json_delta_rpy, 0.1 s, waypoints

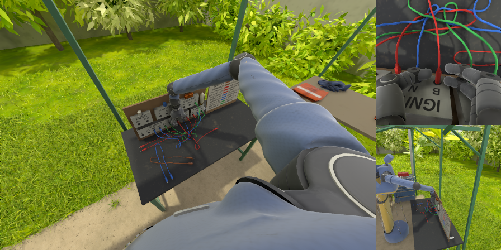R 842 -254 89, 6 -7 -100, -13 99 -8, 25, tips 0 -24 158, 15 23 160, -15 23 160. Base. Head -23 49. Camera 131 -37 915, 60 -26 -76, -40 -92 0

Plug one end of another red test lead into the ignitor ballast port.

{"arm": {"position": {"x": -1.3, "y": -0.4, "z": 3.4}, "rotation": {"roll": -0.3, "pitch": 0.0, "yaw": 0.6}, "thumb": {"thumb_x": 0.0, "thumb_y": 0.1, "thumb_z": 0.0}, "index": {"index_x": 0.0, "index_y": 0.9, "index_z": -0.1}, "middle": {"middle_x": 0.0, "middle_y": -0.1, "middle_z": 0.2}}, "base": {"forward": -0.1, "left": 0.5, "turn_left": 0.0}, "head": {"pan": 0.6, "tilt": 0.0}}
